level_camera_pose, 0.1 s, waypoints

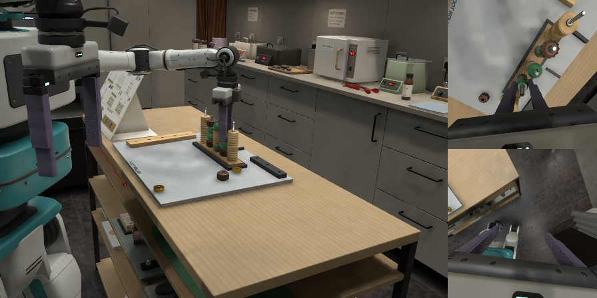R -231 219 607, 0 100 0, -18 0 -98, 128. L 16 395 1285, 0 100 0, 38 0 93, 32. Base. Camera 493, 1 32 95, 100 -3 0
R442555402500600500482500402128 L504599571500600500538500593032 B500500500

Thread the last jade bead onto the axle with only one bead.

L504599571500600500538500593042
